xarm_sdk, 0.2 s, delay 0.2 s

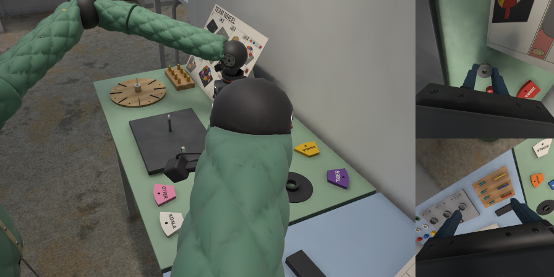R 599 -267 286, 0 0 -100, 11 99 0, 110. L 815 407 47, 1 0 -100, 100 1 1, 31. Base. Camera 473 -559 706, 21 77 -60, 96 -26 -1
right.set_servo_cartesian([598.8, -266.6, 286.4, -180.0, -0.1, 173.6])
right.set_gripper_position(850)
left.set_servo_cartesian([814.9, 406.8, 46.7, 179.5, 0.1, 90.8])
left.set_gripper_position(238)
base.move(0.0, 0.0, 0.0)

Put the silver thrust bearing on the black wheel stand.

right.set_servo_cartesian([597.8, -266.2, 287.1, -180.0, -0.1, 173.6])
left.set_servo_cartesian([710.6, 400.3, 94.7, 180.1, 0.1, 94.0])
left.set_gripper_position(2)
